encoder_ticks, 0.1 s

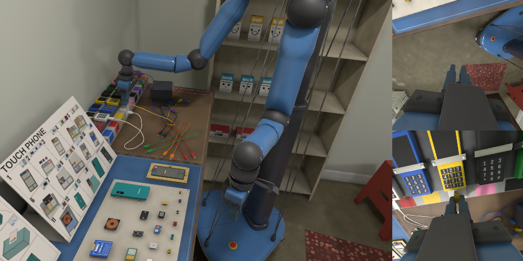R joints 10 22 74 -1 -91 12, 578 -311 93, 8 -4 -100, -38 -92 0, 11. L joints 46 0 106 0 -106 -92, 324 468 112, 0 0 -100, -72 -70 0, 13. Torso joints 831. Base. Camera 649 984 792, -27 -79 -55, -96 28 8
2166,2295,2888,2035,1018,2185,11,2571,2047,3260,2048,836,1004,13,831,0,0,2048

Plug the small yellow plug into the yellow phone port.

2167,2306,2873,2035,1023,2184,0,2571,2047,3259,2048,836,1003,13,831,0,0,2048
